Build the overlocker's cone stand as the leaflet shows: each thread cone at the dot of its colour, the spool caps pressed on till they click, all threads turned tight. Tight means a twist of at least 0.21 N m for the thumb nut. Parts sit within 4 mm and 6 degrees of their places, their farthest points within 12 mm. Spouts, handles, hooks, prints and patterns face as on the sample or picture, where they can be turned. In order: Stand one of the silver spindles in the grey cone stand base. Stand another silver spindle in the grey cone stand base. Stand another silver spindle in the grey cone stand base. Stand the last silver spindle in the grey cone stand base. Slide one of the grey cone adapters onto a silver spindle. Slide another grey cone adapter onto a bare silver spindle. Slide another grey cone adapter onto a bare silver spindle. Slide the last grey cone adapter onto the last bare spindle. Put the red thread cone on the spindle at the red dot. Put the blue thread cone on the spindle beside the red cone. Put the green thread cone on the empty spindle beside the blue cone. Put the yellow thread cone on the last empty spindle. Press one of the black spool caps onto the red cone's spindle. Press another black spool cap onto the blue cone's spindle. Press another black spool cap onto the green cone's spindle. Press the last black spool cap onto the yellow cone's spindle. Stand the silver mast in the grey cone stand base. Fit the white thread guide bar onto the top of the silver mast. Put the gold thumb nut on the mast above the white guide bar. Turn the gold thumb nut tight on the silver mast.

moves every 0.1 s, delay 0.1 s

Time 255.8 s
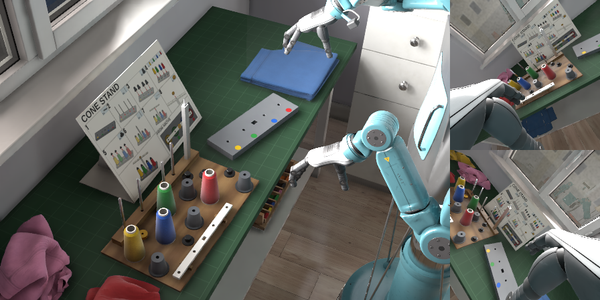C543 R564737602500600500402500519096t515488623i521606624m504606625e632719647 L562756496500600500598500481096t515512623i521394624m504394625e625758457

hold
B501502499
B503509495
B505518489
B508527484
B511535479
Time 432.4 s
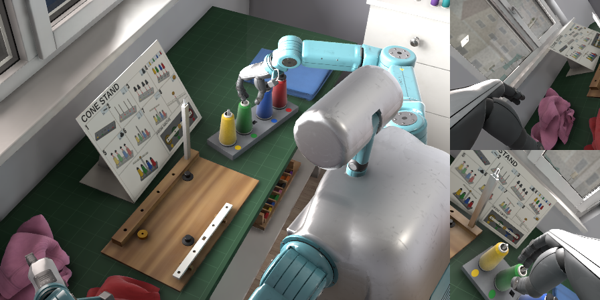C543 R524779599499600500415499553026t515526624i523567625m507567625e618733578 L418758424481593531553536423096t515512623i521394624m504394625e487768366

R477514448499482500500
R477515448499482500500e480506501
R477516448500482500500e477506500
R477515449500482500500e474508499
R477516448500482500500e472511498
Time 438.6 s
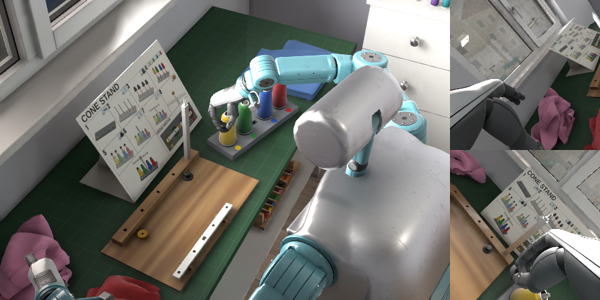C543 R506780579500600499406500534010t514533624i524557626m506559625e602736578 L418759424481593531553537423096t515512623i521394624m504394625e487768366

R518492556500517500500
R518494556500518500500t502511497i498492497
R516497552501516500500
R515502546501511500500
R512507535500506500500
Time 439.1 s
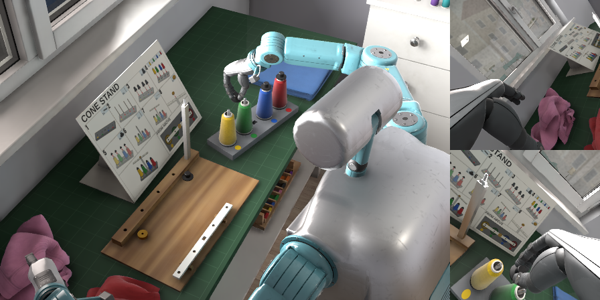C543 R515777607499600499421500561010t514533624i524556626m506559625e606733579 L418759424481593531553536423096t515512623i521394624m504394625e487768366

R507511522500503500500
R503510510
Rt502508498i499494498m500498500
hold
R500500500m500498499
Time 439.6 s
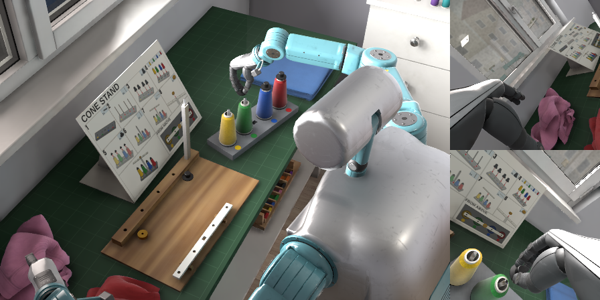C543 R519781617500600499425500566010t514533624i523556626m506559625e606735579 L418759424481593531553536423096t515512623i521394624m504394625e487768366

hold
hold
R502501495
R505502490501500500500
R506502488
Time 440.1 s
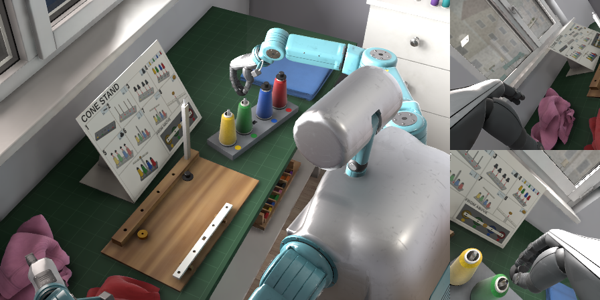C543 R519781617500600500425500566010t515532624i524556626m506559625e607735579 L418759424481593531553536423096t515512623i521394624m504394625e487768366

R505502489
R503505493
R501507497
R500509500
R500508501
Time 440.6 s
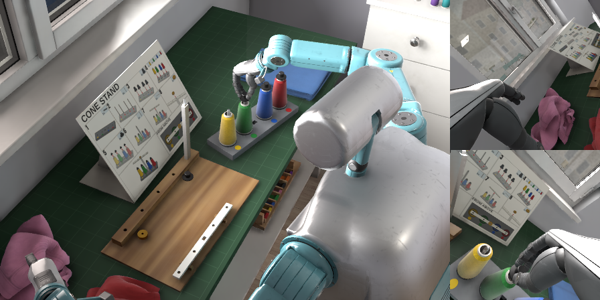C543 R521783613500600500425499566010t515532624i524556626m506559625e610736579 L418759424481593531553536423096t515512623i521394624m504394625e487768366

R501506500
hold
hold
hold
R500505500t502509497i499493497m500497499
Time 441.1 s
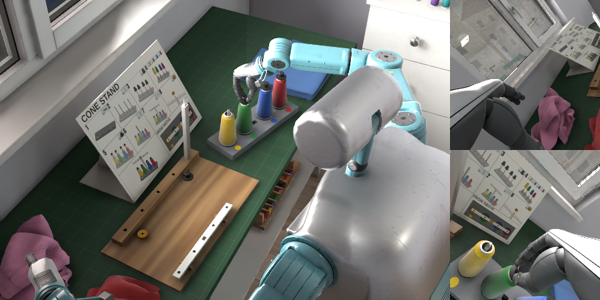C543 R521785613500600500425499566010t515532624i524556626m506559625e611736579 L418759424481593531553536423096t515512623i521394624m504394625e487768366

R501510500t502512497i498492497m500496499
R501514499i498492497
R503518499t502514496i498492497m500495498e502503499
R504523499t503516495i498491497m500494498e502504499
R505527500t503518494m499493497e502506499
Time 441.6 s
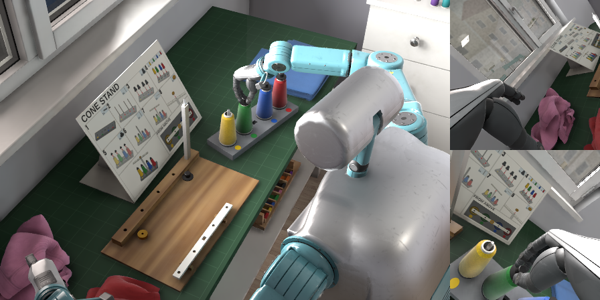C543 R521786612498600501425497566009t514533624i524555625m506558625e611737578 L418758424481593531553537423096t515512623i521394624m504394625e487768366

R504527500t503519494m499492497e499505500
Re501506499
hold
hold
hold
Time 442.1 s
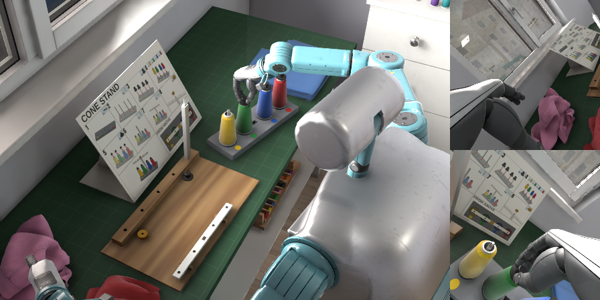C543 R521787612497600502425497566009t514533624i524555625m506558625e611737578 L419759423481593532553537423096t515512623i521394624m504394625e487768366

R504523501t501510497i499495498m500496498
R503519501t500501500i500500501m500499500
R502514502t500499500i500501500m500501500
R502509502t500499500i500503500m500502500
R501505501t500498500i500504500m500503500
R501500501t501498500i500506501m500504500
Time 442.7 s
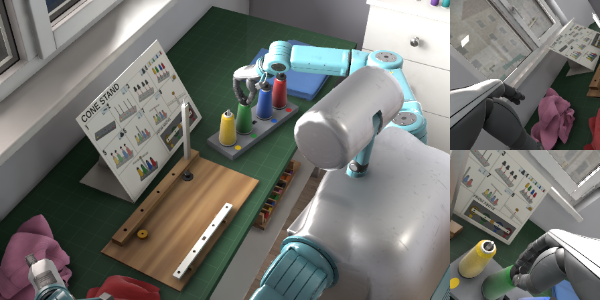C543 R521787613498600501425498566011t514530624i523554624m506559624e611737578 L418759424481593531553537423096t515512623i521394624m504394625e487768366

R500490500t501493500i501514501m500509501
R500479499t501495500i501515501
R502468494t501498500i500509500m500504500
R505464487500499500500i500501500
R508471475500498500500
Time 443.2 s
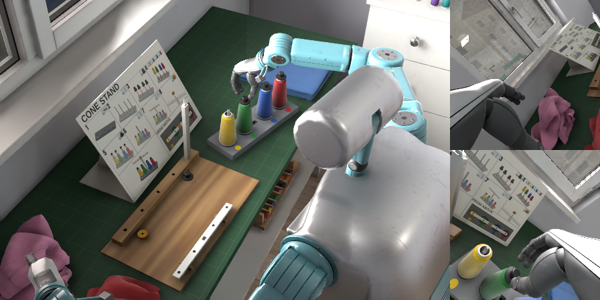C543 R521779612499600501425499566029t515525624i524570625m506568625e611734579 L418758424481593531553536423096t515512623i521394624m504394625e487768366

R511484462500497500500
R510499453499497499500m501500500
R507509448499497499500e511499499
R500518448499497500500e503501500
R494523450499497500500
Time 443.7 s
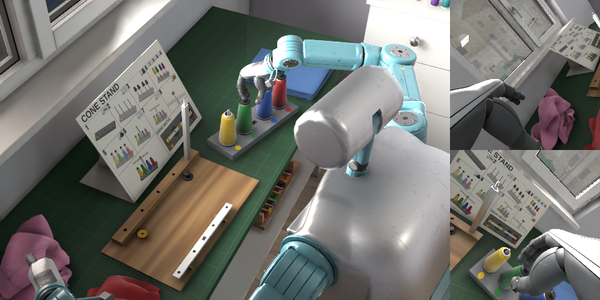C543 R526773592500600501422499562027t515526624i524568625m507567625e618732578 L418758424481593531553536423096t515512623i521394624m504394625e487768366

R486527454499497500500
R479529458500497500500
R471530464500497500500
R464530470500497499500
R458529478499497500500
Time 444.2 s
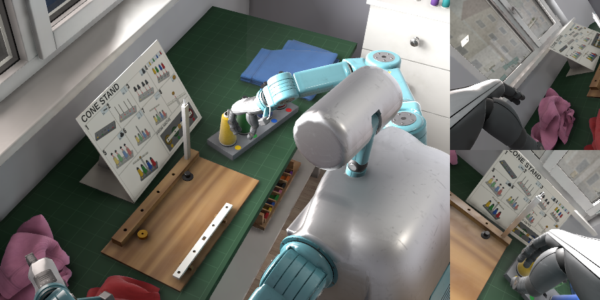C543 R518786569499600500419499558027t515526624i524568625m507567625e608738578 L418758424481593531553536423096t515512623i521394624m504394625e487768366

R454527484500497500500
R451526491500497500500e455513487
R449524497500497500500e456510485
R451523503500497501500e459510483
R455524505500497501500e463510482
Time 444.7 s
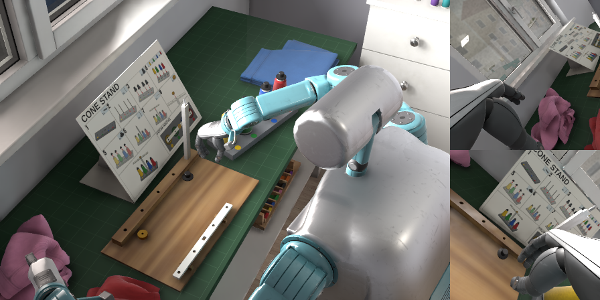C543 R494800562501600500416501554027t515526624i524568625m507567625e584746573 L418758424481593531553536423096t515512623i521394624m504394625e487768366

R466522506
R480518505
R492511504
hold
hold
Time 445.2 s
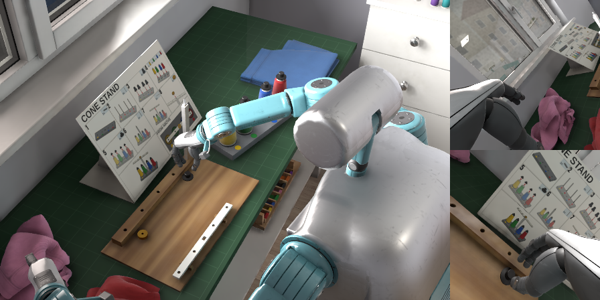C543 R479810564500600500414500552027t515526624i524568625m507567625e571750566 L418759424481593531553536423096t515512623i521394624m504394625e487768366

R500500500
hold
R502503498
R507509495
R510513494
R508514495
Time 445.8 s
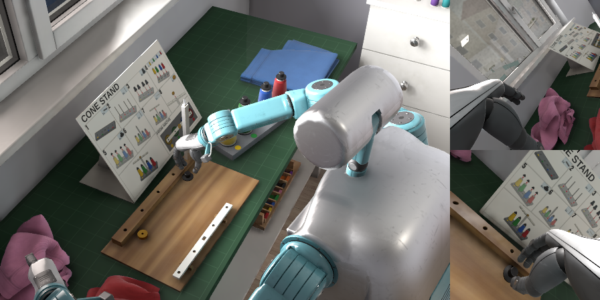C543 R481812563500600500414500552027t515526624i524568625m507567625e572751566 L418759424481593531553536423096t515512623i521394624m504394625e487768366

R507511496
R511506493
R515502491
R517502490
R513498493i500499500
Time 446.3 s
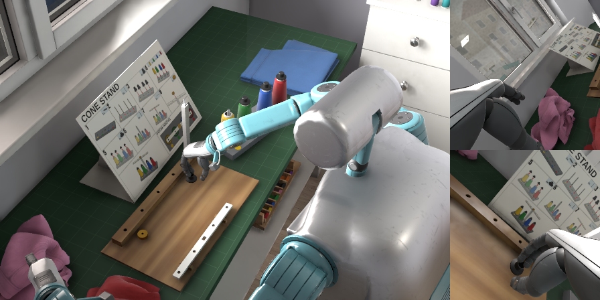C543 R486815559499600500414499552027t515526624i524568625m507567625e576754567 L418758424481593531553536423096t515512623i521394624m504394625e487768366

R506492497
R497491502
R490496505
R489501506
hold
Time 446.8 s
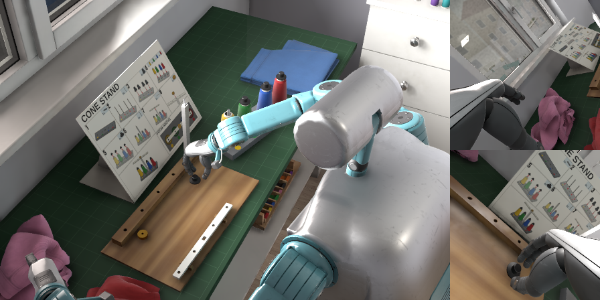C543 R486813559500600500414500552026t515526624i524567625m507567625e578753568 L418759424481593531553536423096t515512623i521394624m504394625e487768366

hold
hold
hold
R504502498
R508503496
R509506495e505500502
